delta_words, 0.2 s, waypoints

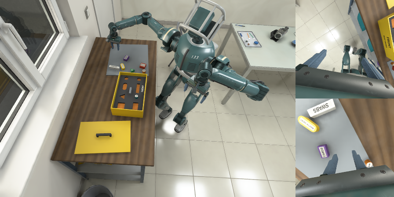R -256 997 1258, 0 100 0, -95 0 31, 45. L 306 784 582, 0 100 0, -71 0 71, 110. Base. Camera 1107, 3 82 57, 100 -4 0

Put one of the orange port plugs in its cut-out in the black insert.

R left 22 down 5 away 52 tipaway 0 L right 0 B500500500
